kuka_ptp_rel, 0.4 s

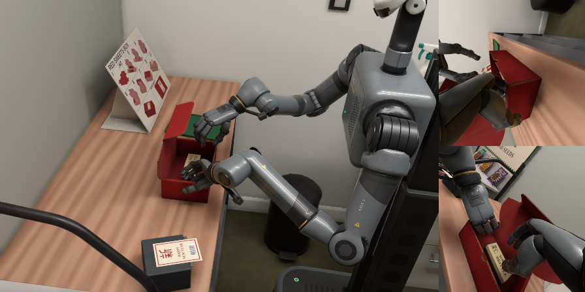R joints 19 32 -38 125 16 -65 23, 540 -30 135, 28 11 -95, 77 56 29, 34, tips 17 21 123, 26 72 124, 6 72 124, -15 72 121. L joints 4 21 -21 118 34 -57 -80, 579 114 63, 77 5 -63, 0 100 9, 34, tips 17 -22 124, 26 -72 125, 6 -72 125, -15 -73 121. Torso joints 661. Base. Camera 389 1146 931, 8 -82 -56, -99 -14 6

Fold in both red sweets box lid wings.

R: PTP_REL {A1 3.78, A2 8.35, A3 2.83, A4 -0.81, A5 23.05, A6 7.40, A7 -17.79}
L: PTP_REL {A1 -1.86, A2 1.13, A3 0.96, A4 4.54, A5 1.51, A6 -1.27, A7 -0.36}
